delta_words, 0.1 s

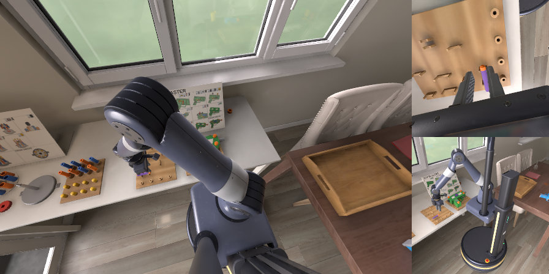R -296 681 240, 0 100 1, 32 1 -95, 24. Base. Head -13 58. Camera 1518, 0 85 53, 100 0 0

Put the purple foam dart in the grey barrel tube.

R left 8 down 25 near 3 cw 4 tipleft 1 B500500500
